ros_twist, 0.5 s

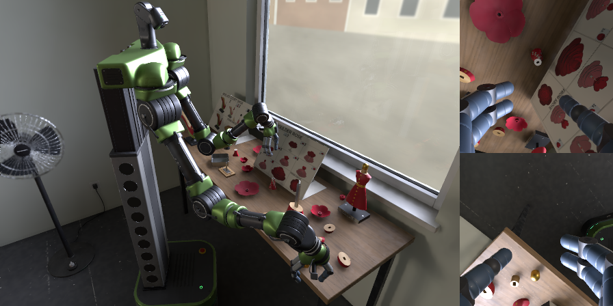R 563 -602 941, 3 7 -100, -98 20 -1, 55, tips 0 -37 146, 12 36 146, -12 35 146. L 567 79 1034, 13 -11 -99, 64 77 0, 52, tips 0 35 146, 12 -34 147, -12 -34 147. Base. Camera 287 -1177 1737, 4 87 -49, 100 -6 -2

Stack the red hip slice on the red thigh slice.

right_twist: {linear: {x: -0.020, y: 0.128, z: -0.019}, angular: {x: -0.50, y: 0.09, z: 1.33}}
right_gripper: {position: 0.056}
right_thumb: {thumb_x: 0.000, thumb_y: 0.000, thumb_z: 0.000}
right_index: {index_x: 0.000, index_y: 0.000, index_z: 0.000}
right_middle: {middle_x: 0.000, middle_y: 0.000, middle_z: 0.000}
left_twist: {linear: {x: 0.000, y: 0.000, z: 0.000}, angular: {x: 0.00, y: 0.00, z: 0.00}}
left_gripper: {position: 0.051}
left_thumb: {thumb_x: 0.000, thumb_y: 0.000, thumb_z: 0.000}
left_index: {index_x: 0.000, index_y: 0.000, index_z: 0.000}
left_middle: {middle_x: 0.000, middle_y: 0.000, middle_z: 0.000}
cmd_vel: {linear: {x: 0.000, y: 0.000}, angular: {z: 0.000}}
